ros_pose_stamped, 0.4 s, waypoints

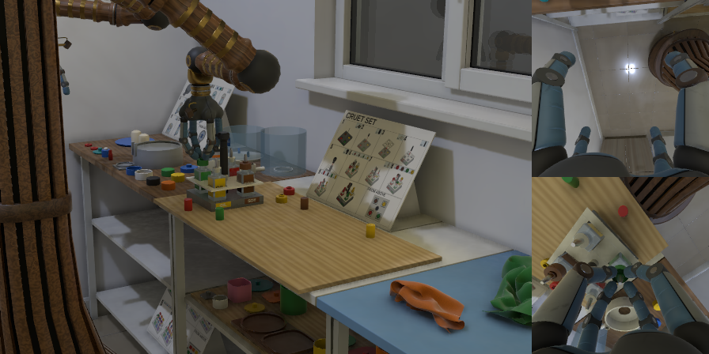R 453 88 157, 0 0 -100, -2 100 0, 24, tips 0 -22 179, 22 0 179, 0 22 179, -22 0 179. L 111 655 310, 0 0 -100, 66 -75 0, 195, tips 0 110 179, 110 0 179, 0 -110 179, -110 0 179. Base. Camera -548 -2062 698, 48 84 -25, 87 -49 0
right_pose: {position: {x: 0.4529, y: 0.0884, z: 0.1574}, orientation: {x: -0.012, y: 1.000, z: -0.001, w: 0.000}}
right_gripper: {position: 0.0243}
right_thumb: {thumb_x: 0.0000, thumb_y: -0.0219, thumb_z: 0.1786}
right_index: {index_x: 0.0220, index_y: 0.0004, index_z: 0.1787}
right_middle: {middle_x: -0.0002, middle_y: 0.0220, middle_z: 0.1788}
right_ring: {ring_x: -0.0217, ring_y: -0.0002, ring_z: 0.1786}
left_pose: {position: {x: 0.1109, y: 0.6548, z: 0.3095}, orientation: {x: -0.936, y: -0.352, z: 0.000, w: 0.002}}
left_gripper: {position: 0.1954}
left_thumb: {thumb_x: 0.0000, thumb_y: 0.1097, thumb_z: 0.1789}
left_index: {index_x: 0.1097, index_y: 0.0000, index_z: 0.1789}
left_middle: {middle_x: 0.0000, middle_y: -0.1098, middle_z: 0.1788}
left_ring: {ring_x: -0.1098, ring_y: 0.0000, ring_z: 0.1788}
base: {forward: 0.0000, left: 0.0000, turn_left: 0.000}

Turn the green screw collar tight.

right_pose: {position: {x: 0.4534, y: 0.0887, z: 0.1500}, orientation: {x: -0.118, y: 0.993, z: -0.003, w: 0.000}}
right_index: {index_x: 0.0222, index_y: 0.0000, index_z: 0.1787}
right_middle: {middle_x: 0.0006, middle_y: 0.0215, middle_z: 0.1790}
right_ring: {ring_x: -0.0215, ring_y: -0.0002, ring_z: 0.1786}
left_pose: {position: {x: 0.1110, y: 0.6550, z: 0.3093}, orientation: {x: -0.936, y: -0.352, z: 0.000, w: 0.002}}
